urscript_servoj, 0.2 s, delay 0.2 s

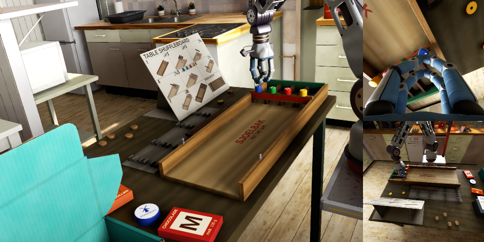R joints 34 26 100 0 53 -3, 754 -306 110, 0 0 -100, 86 -51 0, 0, tips 19 -5 145, 18 4 146, -18 5 147, -18 -4 146. Torso joints 362. Base. Camera 227 961 543, 55 -74 -39, -82 -55 -12
servoj([0.5912, 0.4615, 1.7500, -0.0015, 0.9336, -0.0500])
rq_move(255)
set_thumb([0.019, -0.005, 0.145])
set_index([0.018, 0.004, 0.146])
set_middle([-0.018, 0.005, 0.147])
set_ring([-0.018, -0.004, 0.146])
set_torso([0.362])
set_base([0.000, 0.000, 0.0000])

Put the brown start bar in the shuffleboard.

servoj([0.5300, 0.4319, 1.7478, -0.0015, 0.9650, -0.0172])
rq_move(111)
set_thumb([0.018, -0.043, 0.147])
set_index([0.018, 0.046, 0.147])
set_middle([-0.018, 0.046, 0.147])
set_ring([-0.018, -0.046, 0.146])
